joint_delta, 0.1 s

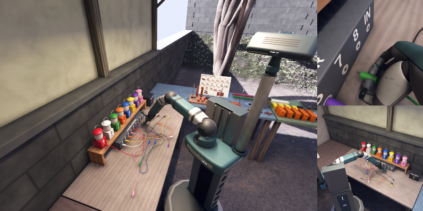R joints 85 72 72 2 71, 160 -695 778, 59 -22 -77, -70 -61 -36, 1, tips 18 36 105, 19 59 107, 7 45 63. Torso joints 688. Base. Camera 709 447 1752, -47 -72 -51, -84 54 2

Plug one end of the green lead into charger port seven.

R499499493523508499t501503499i501496498m500500500 B500500500
